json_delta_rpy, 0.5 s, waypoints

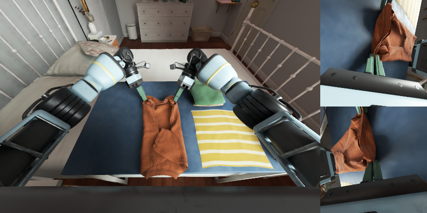R 586 -78 825, -46 43 -78, 86 -1 -52, 4. L 590 80 828, -48 -42 -77, -85 0 52, 4. Base. Head 0 52. Camera 212 0 1230, 62 0 -78, 0 -100 0

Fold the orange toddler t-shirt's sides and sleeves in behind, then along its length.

{"right": {"position": {"x": 6.8, "y": 0.0, "z": 2.6}, "rotation": {"roll": 0.3, "pitch": -4.5, "yaw": 0.0}, "grip": 0.20}, "left": {"position": {"x": 6.7, "y": 0.5, "z": 1.9}, "rotation": {"roll": -0.4, "pitch": -4.6, "yaw": 0.0}, "grip": 0.19}, "base": {"forward": 0.1, "left": 0.0, "turn_left": 0.0}}
